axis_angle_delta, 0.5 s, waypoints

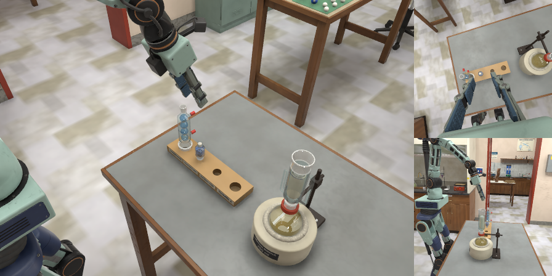R 488 -124 311, 38 -3 -92, -4 -100 1, 46. Camera 27 -644 837, 50 51 -70, 72 -70 0

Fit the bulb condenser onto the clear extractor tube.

position: 2.1 9.1 -6.8; rotation: 0.02 -0.01 1.00 8.6
